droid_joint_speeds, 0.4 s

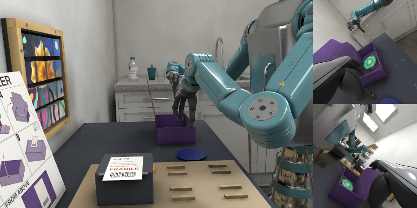R joints 19 45 9 87 115 -98 -75, 409 -320 150, 4 56 -83, 9 82 56, 96, tips 16 -36 107, 21 129 107, 4 130 108. L joints 45 27 -53 122 48 -78 4, 390 12 101, 1 -3 -100, -41 91 -3, 57, tips 15 -11 125, 21 -83 125, 4 -83 125. Torso joints 298. Base. Camera 468 878 322, 2 -98 -18, -100 -2 -2

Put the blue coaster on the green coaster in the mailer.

[0.00, 0.00, 0.00, 0.00, 0.00, 0.00, 0.00, 0.00, 0.000, 0.000, 0.000, 0.000, 0.000, 0.000, 0.000, 0.000, 0.000, -0.19, 0.08, 0.06, 0.28, -0.45, -0.17, 0.57, 0.03, 0.001, 0.047, -0.003, 0.000, -0.046, 0.000, -0.001, -0.047, 0.000, 0.000, 0.000, 0.000, 0.000]
